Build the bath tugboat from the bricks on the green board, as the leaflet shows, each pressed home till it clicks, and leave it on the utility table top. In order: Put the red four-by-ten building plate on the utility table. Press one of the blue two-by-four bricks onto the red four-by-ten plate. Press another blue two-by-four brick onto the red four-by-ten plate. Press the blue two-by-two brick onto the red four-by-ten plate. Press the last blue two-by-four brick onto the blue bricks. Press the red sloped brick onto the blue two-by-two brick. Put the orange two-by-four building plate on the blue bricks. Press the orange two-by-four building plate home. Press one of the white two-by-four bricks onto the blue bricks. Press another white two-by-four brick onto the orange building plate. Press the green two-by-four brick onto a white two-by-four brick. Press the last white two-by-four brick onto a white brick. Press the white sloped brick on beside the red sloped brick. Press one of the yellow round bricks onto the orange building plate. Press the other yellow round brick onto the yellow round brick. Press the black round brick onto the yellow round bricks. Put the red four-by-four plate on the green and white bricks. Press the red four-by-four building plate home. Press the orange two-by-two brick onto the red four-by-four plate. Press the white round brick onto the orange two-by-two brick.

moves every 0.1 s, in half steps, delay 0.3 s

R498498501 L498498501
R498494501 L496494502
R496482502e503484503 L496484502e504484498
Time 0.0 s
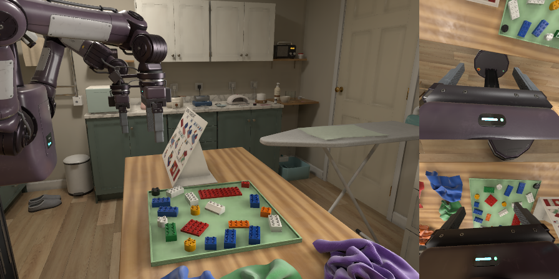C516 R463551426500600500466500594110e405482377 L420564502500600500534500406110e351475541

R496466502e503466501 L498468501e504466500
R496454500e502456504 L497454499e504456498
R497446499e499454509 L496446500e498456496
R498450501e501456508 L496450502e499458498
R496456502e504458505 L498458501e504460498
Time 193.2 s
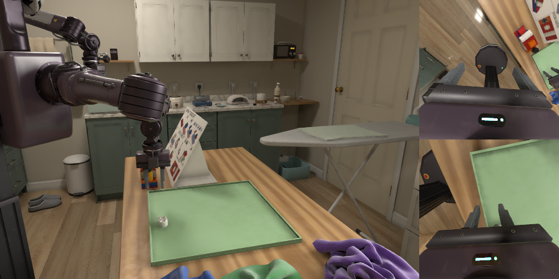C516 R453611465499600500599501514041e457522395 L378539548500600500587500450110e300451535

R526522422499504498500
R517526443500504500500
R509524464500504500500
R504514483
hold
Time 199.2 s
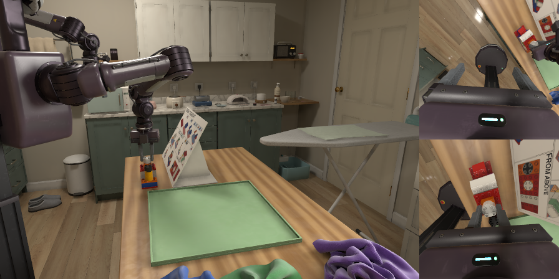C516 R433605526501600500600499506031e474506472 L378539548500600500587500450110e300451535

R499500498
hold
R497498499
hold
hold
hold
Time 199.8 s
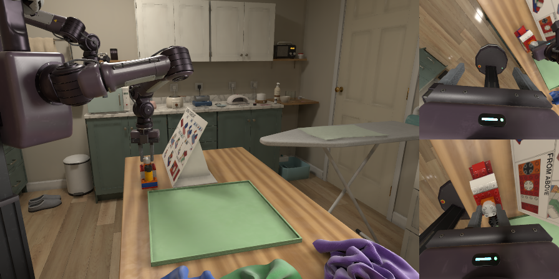C516 R434605526500600500600500506034e474506473 L378539549500600500587500450110e300451535

R498494496
R502470495
R510446487502500499540
R536454461
R560476436
R572492424
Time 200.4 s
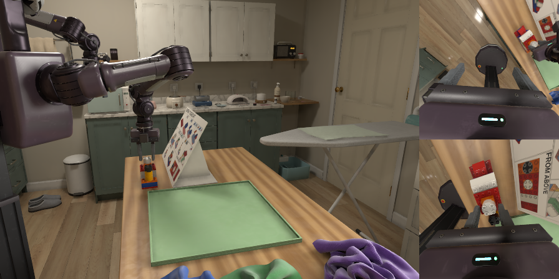C516 R434600526500600500600500506041e474503469 L378539549500600500587500450110e300451535

R576498422e509518392
R575500425e500522393
R573500426
R567498428
R564498431e479532420
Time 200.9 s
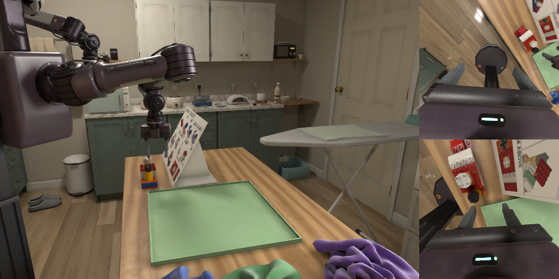C516 R452595508500600501600500506073e478507439 L378539548500600500587500450110e300451535

R551498446e483514444 Le505502502
R535500465e487500469
R517500484497500499500 Le504498494
R504500494e500496500
Re502492504
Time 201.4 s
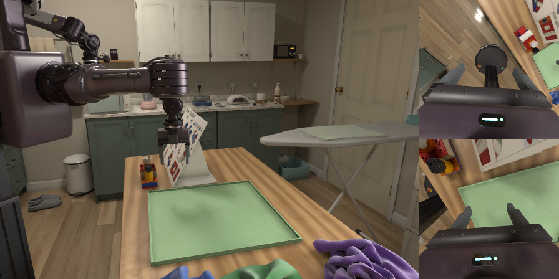C516 R469596491500600501600500507081e473515418 L378539548500600500587500450110e300451536

hold
hold
R497498499
hold
hold
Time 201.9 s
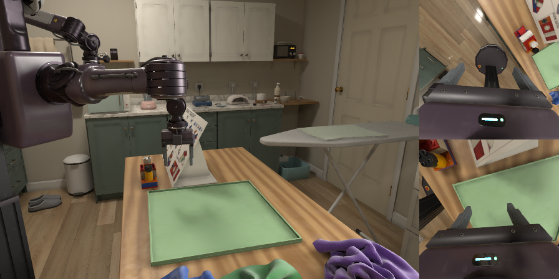C516 R471596489500600500600500507081e473514418 L378539549500600500587500450110e300451534

hold
hold
hold
hold
hold
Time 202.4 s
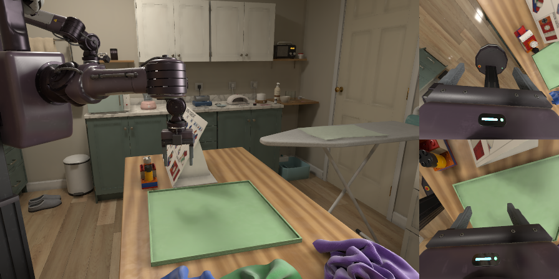C516 R471596490500600499600500507081e473514418 L378539549500600500587500450110e300451535

hold
hold
hold
hold
hold
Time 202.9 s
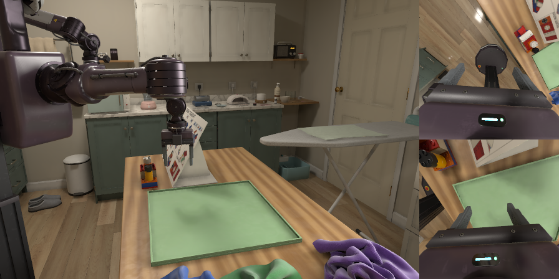C516 R471596489500600499600500507081e473514418 L378539549500600500587500450110e300451535

done
